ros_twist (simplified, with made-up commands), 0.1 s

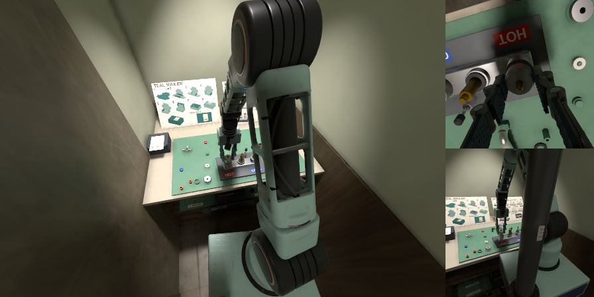R 463 67 112, 0 0 -100, -12 99 0, 38. Base. Camera -2 129 712, 66 -5 -75, -8 -100 0

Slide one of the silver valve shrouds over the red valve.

twist: {linear: {x: 0.001, y: 0.002, z: -0.021}, angular: {x: 0.00, y: 0.00, z: 0.00}}
gripper: {position: 0.028}
cmd_vel: {linear: {x: 0.000, y: 0.000}, angular: {z: 0.00}}
